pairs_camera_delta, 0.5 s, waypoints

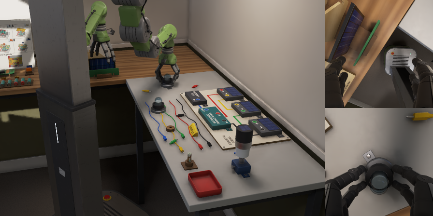R 27 -154 2100, 0 90 43, -96 -11 24, 52, tips 19 -34 146, 18 34 146, -18 35 147, -18 -34 146. L -323 -275 2120, 0 90 43, 71 30 -63, 126, tips 18 74 147, 18 -74 147, -18 -74 147, -18 74 147. Base. Camera 807, 0 -90 -43

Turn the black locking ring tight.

R: position x=+0 y=-1 z=+0 rotation rx=-0.2 ry=-60.0 rz=-28.6 grip=+2 thumb thumb_x=+0 thumb_y=-1 thumb_z=+0 index index_x=+0 index_y=+0 index_z=+0 middle middle_x=+0 middle_y=+1 middle_z=+0 ring ring_x=+0 ring_y=+0 ring_z=+0 | L: position x=+0 y=+0 z=+0 rotation rx=+0.0 ry=+0.0 rz=+0.1 | base forward=+0 left=+0 turn_left=+0.0
